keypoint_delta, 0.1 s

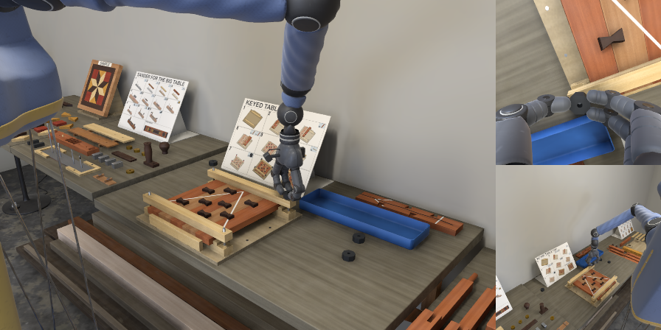R 113 634 1316, -1 100 0, -36 0 93, 24, tips 0 -23 158, 15 22 159, -15 24 160. Base. Camera 724, -1 37 93, 100 2 0

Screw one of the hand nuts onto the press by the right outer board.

R499501501483499513517499489t500516491i500487494m500484492 B500500500
